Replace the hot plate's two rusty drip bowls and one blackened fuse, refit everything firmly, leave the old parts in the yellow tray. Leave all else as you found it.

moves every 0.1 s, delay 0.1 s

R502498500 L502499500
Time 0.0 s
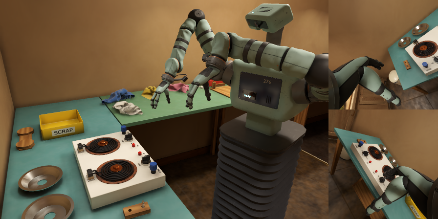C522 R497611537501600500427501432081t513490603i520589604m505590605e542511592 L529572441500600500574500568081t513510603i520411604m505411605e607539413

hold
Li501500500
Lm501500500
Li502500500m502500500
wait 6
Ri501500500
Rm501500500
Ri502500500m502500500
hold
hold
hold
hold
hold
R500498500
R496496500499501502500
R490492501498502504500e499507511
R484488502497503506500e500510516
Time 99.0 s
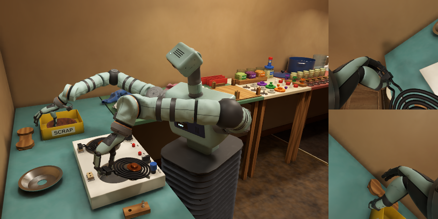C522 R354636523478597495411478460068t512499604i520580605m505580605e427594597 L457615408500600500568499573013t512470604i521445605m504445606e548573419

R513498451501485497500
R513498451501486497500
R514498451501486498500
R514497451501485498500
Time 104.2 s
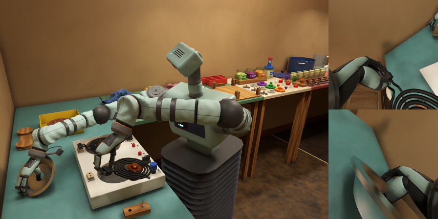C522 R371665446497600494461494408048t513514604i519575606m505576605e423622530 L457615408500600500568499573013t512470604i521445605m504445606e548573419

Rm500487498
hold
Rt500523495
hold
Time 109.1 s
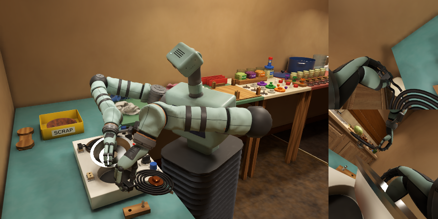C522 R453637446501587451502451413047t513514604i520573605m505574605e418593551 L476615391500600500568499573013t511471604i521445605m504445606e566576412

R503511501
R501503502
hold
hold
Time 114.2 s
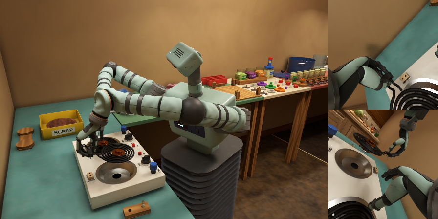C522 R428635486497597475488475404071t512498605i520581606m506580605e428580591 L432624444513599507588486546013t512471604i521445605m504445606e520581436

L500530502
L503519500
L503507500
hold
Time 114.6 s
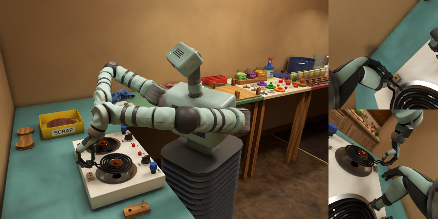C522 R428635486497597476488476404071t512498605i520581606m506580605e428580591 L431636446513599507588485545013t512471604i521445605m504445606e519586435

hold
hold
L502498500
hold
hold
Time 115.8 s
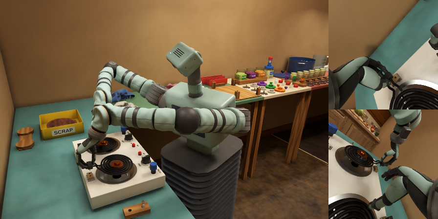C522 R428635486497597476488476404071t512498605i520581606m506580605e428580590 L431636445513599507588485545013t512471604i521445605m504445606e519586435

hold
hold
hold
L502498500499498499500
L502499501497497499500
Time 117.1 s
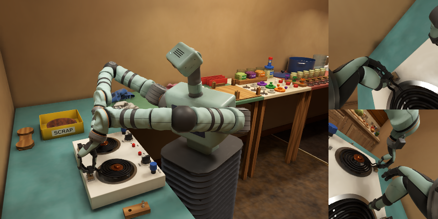C522 R428635486497597476488476404071t512498605i520581606m506580605e428580590 L431642446514599500584488553013t512471604i521445605m504445606e517586438

hold
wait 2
L501497500500501500500
L501497499500502500500
L501498499500503500500
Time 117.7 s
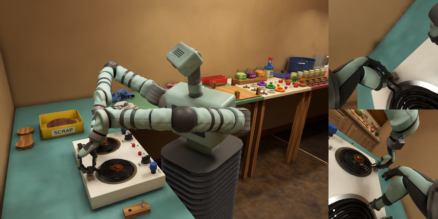C522 R428635486497597476488475404071t512498605i520581606m506580605e428580590 L431642446514599500584488552013t512471604i521445605m504445606e517586438

L501498499501503500500
L502500500
L502503500500501499500e498501503
L502503500500501500500e500501501
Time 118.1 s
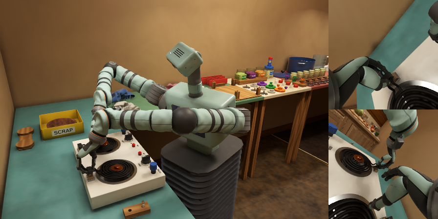C522 R428635486497597476488476404071t512498605i520581606m506580605e428580590 L431642445514599500586488549013t512470604i521445605m504445606e517587437

L502502501500500502500t501474487
L502501501500500503500
L503501500500501503500
L503500500501501504500
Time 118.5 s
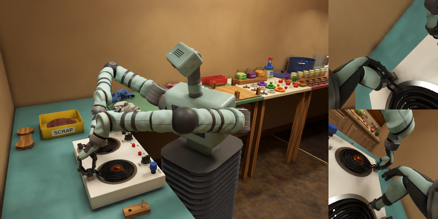C522 R428635486497597476488475404071t512498605i520581606m506580605e428580590 L430644446511599499587491549013t512470604i521445605m504445606e518587436

L502501500501500504500
L502501500500500504500
L502502500500501504500
L502503499501501503500
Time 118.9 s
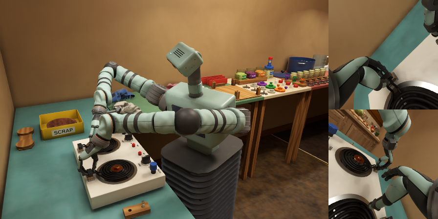C522 R428635486497597476488475404071t512498605i520581606m506580605e428580590 L431645446505600500588496548012t511469604i521444605m504444606e520587434

L502503499501500503500
Lt502476489i499510497m501513495
hold
hold
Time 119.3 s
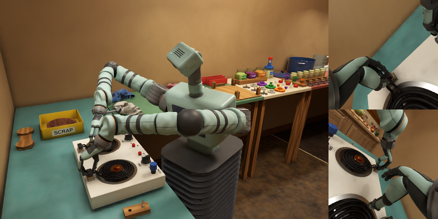C522 R428635486497597476488475404071t512498605i520581606m506580605e427580590 L431645446500600500588500548012t512469604i522444605m505444606e521587432

hold
L501503500
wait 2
L501504500t504467481i497515495m499519491
L501506500t505464478i497516494m499520490
L501508500
L501510499t506464477m503517492
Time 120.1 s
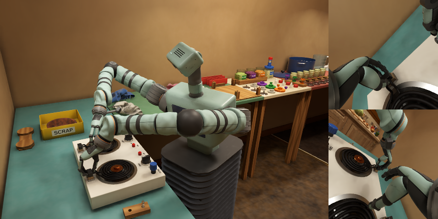C522 R428634486497597476488475404071t512498605i520581606m506580605e427580590 L431645446500600500588500548011t510469603i522445605m499445605e521587432

L501512498t508464478i496518493m506520490
L501514498
L500516499
L500517499
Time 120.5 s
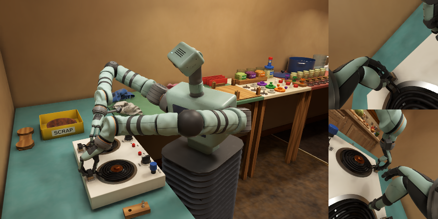C522 R429634486497597476488475404071t512498605i520581606m506580605e427580590 L431646446499600500588501548011t512469603i521445605m504445605e521588432

R499500499 L499499499
hold
L500500500500500500500
hold
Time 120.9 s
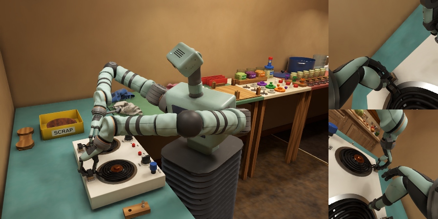C522 R428635485497597476488476404071t512498605i520581606m506580605e427580590 L430646445500600501588500548011t512471604i521447604m504446605e521588432

L501500500
hold
L501499500
L502497500
L502495500
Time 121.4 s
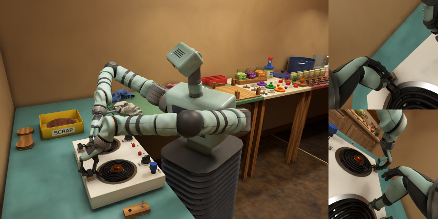C522 R428635486497597476488475404071t512498605i520581606m506580605e427580590 L431645445500600500588500548012t512470604i521446605m504446605e521587432

hold
hold
hold
L502497501500500500500
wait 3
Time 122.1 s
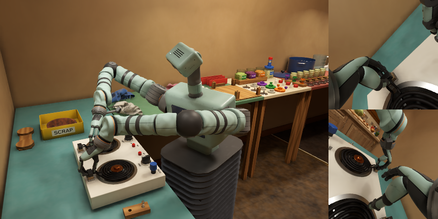C522 R428635486497597476488476404071t512498605i520581606m506580605e428580590 L431645445500600500588500548012t512470604i521446605m504446605e521587432

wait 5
L502498500t503475489i498510497m500512495
Lt500496499i500502500m500502500
L501497500t500501500i500499500m500499500
Lt500501500i500499500m500499500
Lt500501499i500498499m500498499
Lt500502500i500497500m500498500
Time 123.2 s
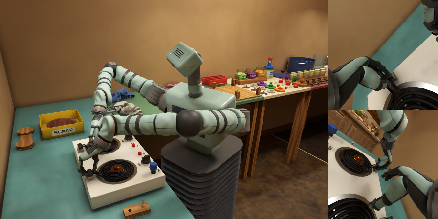C522 R428635486497597476488475404071t512498605i520581606m506580605e428580590 L430645445500600500588500548016t512473604i521444605m504444606e521587432

Lt500510500i500493500m500493500
Lt501515500i499491501m500492500
Lt501516500i499494501m501495500
Lt501513499i499498500
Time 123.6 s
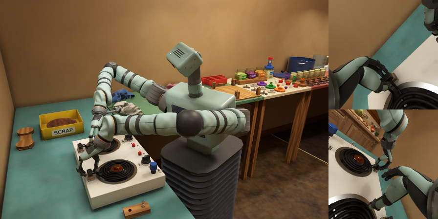C522 R428635486497597476488475404071t512498605i520581606m506580605e428580590 L430645445500600500588500548034t512483604i521436605m505437605e521587432

Lt501503500i500501500
Lt500497501
Lt500495501
hold
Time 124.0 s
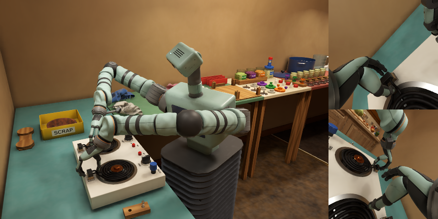C522 R428635486497597476488475404071t512498605i520581606m506580605e428580590 L430645445500600500588500548039t513488605i520436606m505436605e521587432

hold
hold
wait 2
R501496500 L502495500
R502490500 L502488500
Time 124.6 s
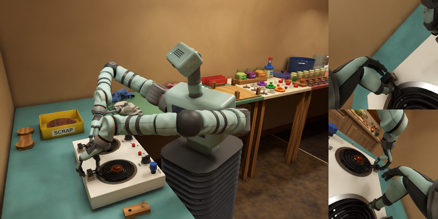C522 R428635486497597476488476404071t512498605i520581606m506580605e428580590 L430645445500600500588500548036t513485605i520436606m505436605e521587432

R501481500501499500500 L504480500500502501500
R498471501502496501500 L508473499500507501500
R495470501503492501500 L512474498499511500500t500503500i500497500m500497500
R492480501504488501500 L514484496500515500500
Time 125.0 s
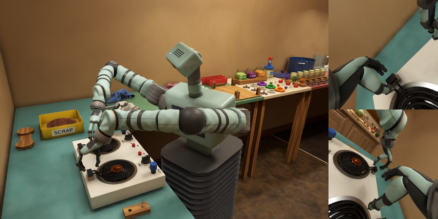C522 R427627486497597477491477403071t512498605i520581606m506580605e428579591 L432638445500600500590500543036t513485605i520436606m505436605e524584430

R489491501505485501500 L515494495500517500500
R488497500506485501500 L515499495500517500500
R489498501506485501500 L515499496500518500500
R490498501505484501500 L515499497500518500500
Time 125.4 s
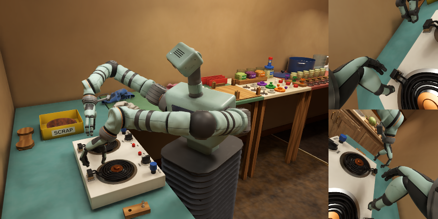C522 R421622487500599485514486402071t512498605i520581606m506580605e427578587 L438634443499600499599501517042t513488605i520434606m505433605e533586421

R490497501505484502500 L515498497500518500500
R490498502505485502500 L515498496500518500500
R490499502505485501500 L515499496501518499500
R490498501505486501500e495497479 L514499497501518499500
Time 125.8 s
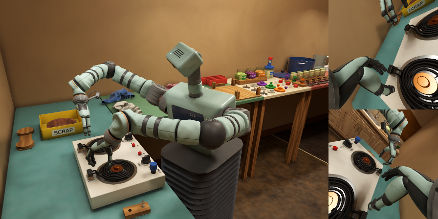C522 R417622487501600492535492407071t512498605i520581606m506580605e425578582 L444634442499600499600501492042t513488605i520434606m505433605e538590417

R492498500505488501500e497496481 L514499497500517500500
R495498501503492501500 L515499496500517500500
R498499501502495501500 L515499496500518500500
L514498497500518500500
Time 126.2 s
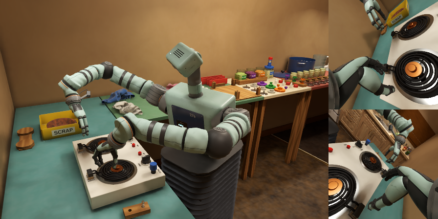C522 R412622488501600499552499415071t512498605i520581606m506580605e424577575 L450634440499600500593501463042t513488605i520434606m505433605e543597413

L514499497500518500500
L515499497500518500500
R501498500 L515498497500518499500e501505499
L515499496500518499500
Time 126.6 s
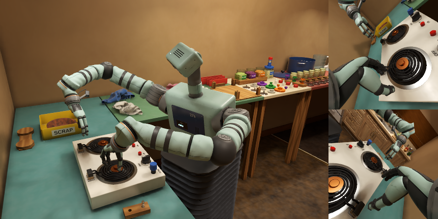C522 R412622488500600500553499415071t512498605i520581606m506580605e423577575 L456634438499600500579501438042t513488605i520434606m505433605e545600412

L515499496500517500500
L515499496499517500500
L515498496499517500500
L514498497500517500500
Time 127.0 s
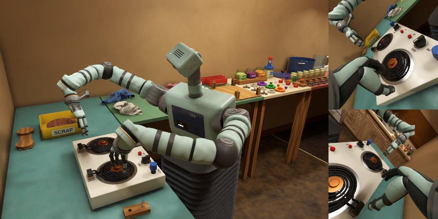C522 R412622488500600500553499415071t512498605i520581606m506580605e423577575 L462634437499600499559500420042t513488605i520434606m505433605e546602411

L513499497500514499500
L510499498500510499500
L507499499500506500500
hold
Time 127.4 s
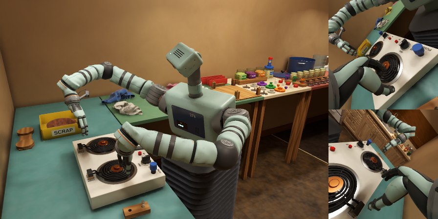C522 R412622488500600500553499415071t512498605i520581606m506580605e423577575 L467634435499600500543500410042t513488605i520434606m505433605e546603411

hold
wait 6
L501499501
hold
hold
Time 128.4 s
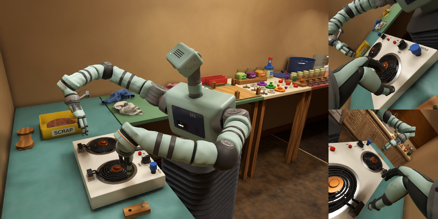C522 R412622488500600500553499415071t512498605i520581606m506580605e423577575 L467634435499600500542500409042t513488605i520434606m505433605e546603411

hold
B497504495
B490513486
L504498500500501500500 B483525475
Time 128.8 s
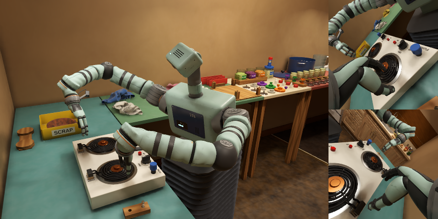C522 R413623490501600500551499414071t512498605i520581606m506580605e427577577 L466635437500600500540500409042t513488605i520434606m505433605e547603411

B476535464
B471542456
B468547451
B466550449
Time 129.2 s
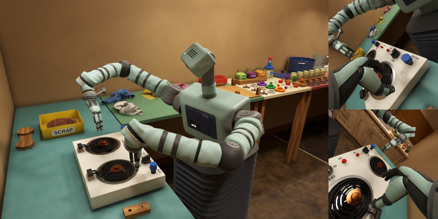C522 R431622504500600499540499408071t512498605i520581606m506580605e455577589 L477634444499600500527500404042t513488605i520434606m505433605e552603408

B466550449
B469546452
B473540457
B478532466
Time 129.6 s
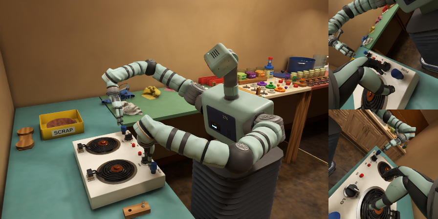C522 R450622516500600500527500404071t512498605i520581606m506580605e480577596 L487634451499600500515500401042t513488605i520434606m505433605e555603406

B484523477
B492511488
hold
hold
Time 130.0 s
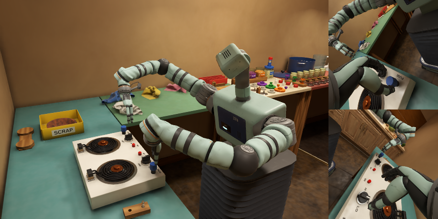C522 R459622520500600500521500402071t512498605i520581606m506580605e497577599 L492634453499600500508500400042t513488605i520434606m505433605e557604404

hold
hold
hold
hold
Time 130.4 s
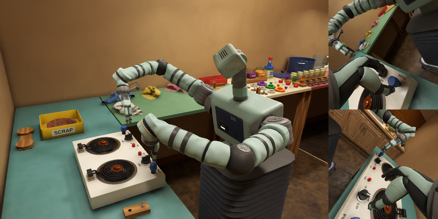C522 R457622521500600499521499402071t512498605i520581606m506580605e497577599 L491634454500600500508500400042t513488605i520434606m505433605e557603404

hold
hold
hold
L501499500
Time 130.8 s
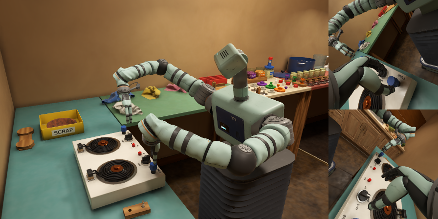C522 R457622521500600500521499402071t512498605i520581606m506580605e497577599 L491634453500600500509500400042t513488605i520434606m505433605e557603404

L501503500
L499508501
L498513501
L499517501t500496500i500503500m500503500
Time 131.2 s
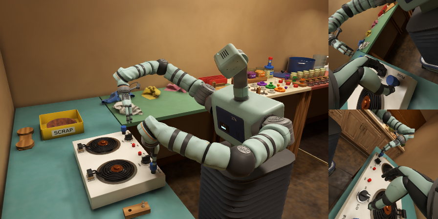C522 R457622521500600499521499402071t512498605i520581606m506580605e497577599 L490638454500600500508500400042t513488605i520434606m505433605e557606405

L500515501t500494500i500505500m500505500
L501511500500500500500t500494500i500506500m500505500
L502505500t500495500i500506500m500505500
Lt500495500i500506500m500505500
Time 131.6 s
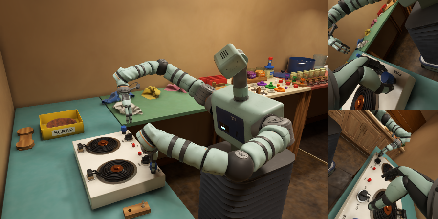C522 R457622521500600500521499402071t512498605i520581606m506580605e497577599 L490644454500600500509500400030t513482605i520440606m505439605e556609405

Lt500495500i500506500m500505500
Lt500495500i500507500m500505500
Lt500497500i499501500m500506500
Lt501488497i498507498m500505498
Lt502476491i498513495m499510495
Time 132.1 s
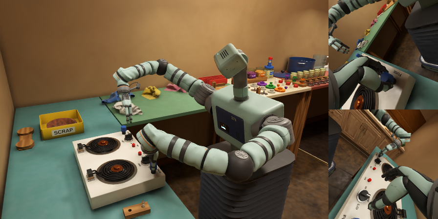C522 R457622521500600499521499402071t512498605i520581606m506580605e497577599 L490644454500600500509500400021t513478605i520444606m505444606e556609405

Lt502474490i498515495m499511495
Lt502477492i498513496m500510496
Lt501478492
L501498499500498500500
L502498499500489500500
L502498499500477500500t502477491i498515495m499511495
